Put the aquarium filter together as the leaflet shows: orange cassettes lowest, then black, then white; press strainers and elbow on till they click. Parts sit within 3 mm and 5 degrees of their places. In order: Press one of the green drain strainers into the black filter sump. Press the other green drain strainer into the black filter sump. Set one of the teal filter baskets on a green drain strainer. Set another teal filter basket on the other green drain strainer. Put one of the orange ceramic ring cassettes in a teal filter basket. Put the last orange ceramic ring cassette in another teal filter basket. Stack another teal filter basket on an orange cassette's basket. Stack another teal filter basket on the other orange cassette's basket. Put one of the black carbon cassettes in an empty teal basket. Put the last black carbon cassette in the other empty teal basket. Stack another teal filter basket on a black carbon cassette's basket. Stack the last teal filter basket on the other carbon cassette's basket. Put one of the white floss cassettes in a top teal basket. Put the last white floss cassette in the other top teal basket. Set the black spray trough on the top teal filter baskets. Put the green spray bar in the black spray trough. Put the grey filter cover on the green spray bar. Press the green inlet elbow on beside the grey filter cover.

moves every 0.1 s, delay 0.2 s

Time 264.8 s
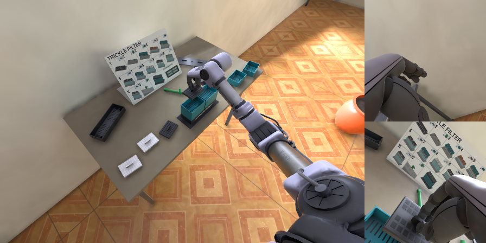C557 R515653398499600501425498567000t515539623i521554625m505553625r488543556l472540551e573628315 L368628218465593505583534455096t515512623i526395624m505394625r484394622l460398603e443645158 E454557

R532513517
R521517511
R511517506501499500500
R505513502
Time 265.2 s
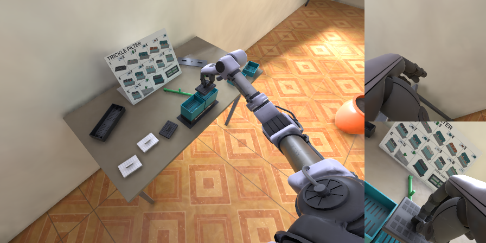C557 R533657408498600501425498566000t515539623i521554625m505553625r488543556l472540551e583620318 L368628218465593505583534455096t515512623i526395624m505394625r484394622l460398603e443645158 E454557

R501508500500500500500
R500503500
hold
hold
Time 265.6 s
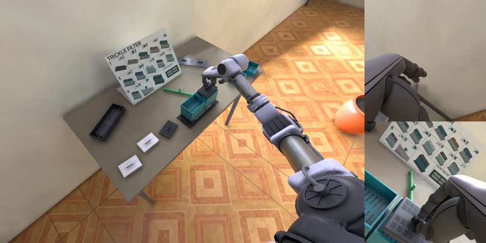C557 R535662409498600501424498565000t515539623i521554625m505553625r488543556l472540551e583621318 L368628218465593505583534455096t515512623i526395624m505394625r484394622l460398603e443645158 E454557

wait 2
R499501500501501499500
R499503501501502499500
R499504500
R500505500
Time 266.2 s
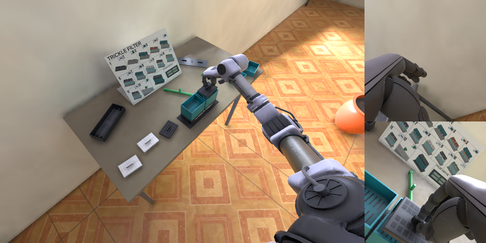C557 R535662409499600502425498566000t515539623i521554625m505553625r488543556l472540551e583621318 L368628218465593505583534455096t515512623i526395624m505394625r484394622l460398603e443645158 E454557

R500510500
R500516500
R499517500
R500515500
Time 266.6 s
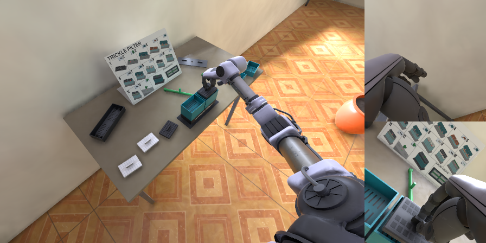C557 R535665409499600502426498567000t515539623i521554625m505553625r488543556l472540551e582622317 L368628218465593505583534455096t515512623i526395624m505394625r484394622l460398603e443646158 E454557

R500511500
R500509500
R500507500
R500504500
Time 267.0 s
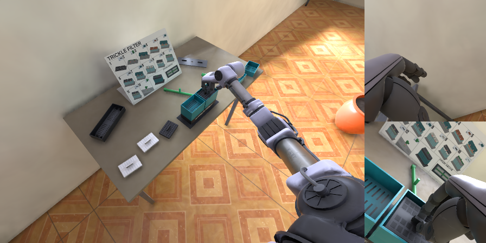C557 R535671409499600502426498567000t515539623i521554625m505553625r488543556l472540551e580624316 L368628218465593505583534455096t515512623i526395624m505394625r484394622l460398603e443646158 E454557

R500502500t506532484
hold
hold
Rt504525488i499486494m500488493
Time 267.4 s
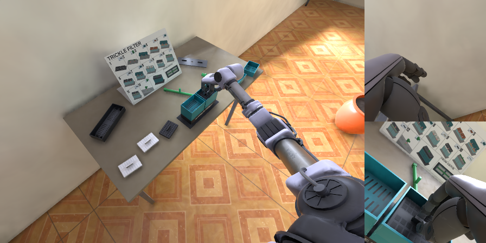C557 R535673409499600502425498567000t515539623i521554625m505553625r488543556l472540551e579624316 L368628218465593505583534455096t515512623i526395624m505394625r484394622l460398603e443646158 E454557

Rt501509497i500495498m500496498
R500499500t500499500i500501500m500501500
hold
R500498500
Rt500500499i500501500m500501500
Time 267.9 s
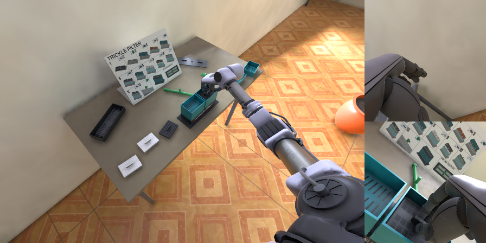C557 R535673409499600502426498567002t515537624i521555625m505554625r488543556l472540551e579624316 L368628218465593505583534455096t515512623i526395624m505394625r484394622l460398603e443646158 E454557

R501497500t500498500i500503500m500503500
R501496500t500493500i501508500m500508500r500499503l500499502
R500490500r500499505l500499504
R498483499t500497501r500499505l500499504
